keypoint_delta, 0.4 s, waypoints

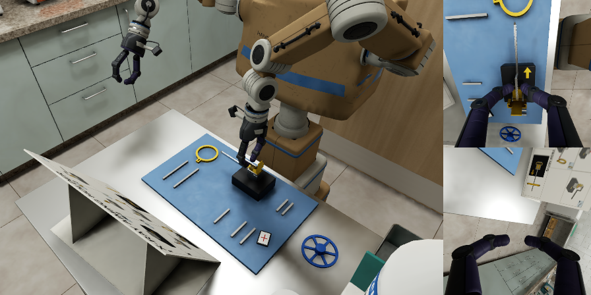R -298 551 857, -34 75 -58, -27 -66 -70, 22, tips 0 -20 130, 0 19 131. L 76 666 650, -5 100 -5, 68 7 73, 11, tips 0 14 146, 0 -14 146. Base. Camera 768, 0 69 73, 100 0 0

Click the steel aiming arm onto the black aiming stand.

R498500500503503503501497496t500500500i500500500 L506488494495499494505501506t500496500i500504500 B501500500
